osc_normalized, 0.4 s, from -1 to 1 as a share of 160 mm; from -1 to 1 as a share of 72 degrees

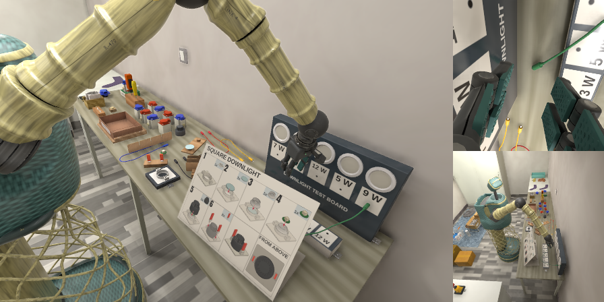R 834 -422 178, 21 30 -93, -97 15 -17, 44. Base. Camera 203 -853 685, 51 68 -53, 81 -58 4

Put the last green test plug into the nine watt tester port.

[0.099, 0.371, -0.392, 0.104, 0.098, -0.244, 0.22, 0.000, 0.000, 0.000]
